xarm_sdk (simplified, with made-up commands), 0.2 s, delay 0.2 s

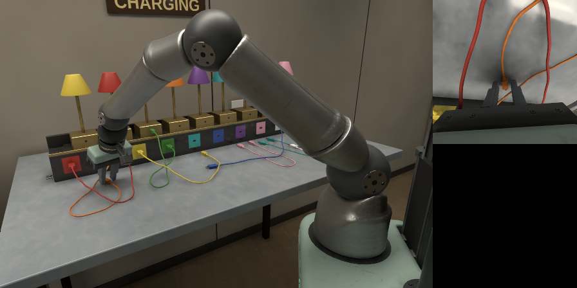R 693 -81 20, 37 -20 -91, 47 89 0, 24. Base. Camera 177 584 377, 24 -92 -32, -97 -25 -3
arm.set_servo_cartesian([692.5, -81.5, 20.3, 179.9, 25.0, 152.2])
arm.set_gripper_position(184)
base.move(0.0, 0.0, 0.0)

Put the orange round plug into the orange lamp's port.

arm.set_servo_cartesian([692.2, -81.4, 18.9, 179.9, 25.0, 152.2])
arm.set_gripper_position(0)
